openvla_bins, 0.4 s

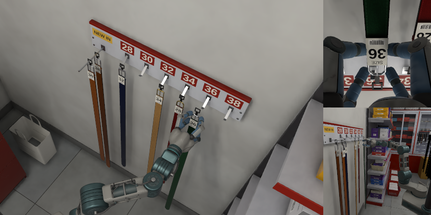R 136 54 1406, 51 -68 53, -54 -73 -42, 50, tips 0 -33 155, 33 0 156, 0 35 157, -35 0 156. Base. Camera 2443, 9 -57 -82

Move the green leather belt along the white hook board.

138 128 129 128 128 128 55 128 128 128 128 128 128 127 128 128 128 128 128 128 128 128
